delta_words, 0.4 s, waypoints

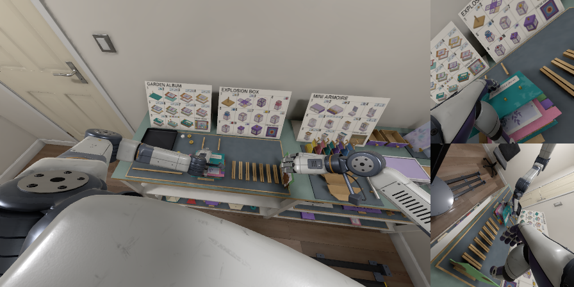R 326 548 252, 6 93 35, -99 2 11, 60, tips 15 9 125, 21 84 125, 4 84 125, -12 85 122, -27 87 109. L -41 716 362, 4 100 0, -12 1 -99, 96, tips 15 22 118, 21 -116 119, 4 -117 119, -13 -117 115, -28 -114 95. Base. Head 21 55. Camera 770, 0 82 58, 100 0 0

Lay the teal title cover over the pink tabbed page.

R right 0 close 1t500500500i500500500m500500500r500500500l500500500 L up 7 ccw 1t500498500i500500500m499501500r500500500l500501501 E500500
